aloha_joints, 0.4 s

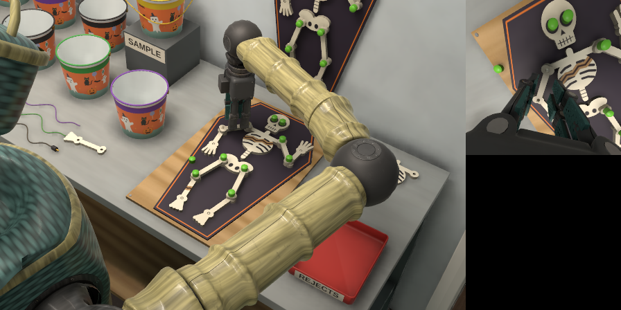R joints 95 10 84 83 96 86 -75, 757 175 56, -1 0 -100, -53 -85 1, 28. Torso joints 511. Camera -102 -589 1057, 53 47 -70, 70 -71 5
[1.661, 0.168, 1.464, 1.456, 1.681, 1.494, -1.301, 0.25, 0.511]

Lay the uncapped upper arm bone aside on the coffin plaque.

[1.653, 0.165, 1.458, 1.455, 1.672, 1.484, -1.309, 0.25, 0.511]
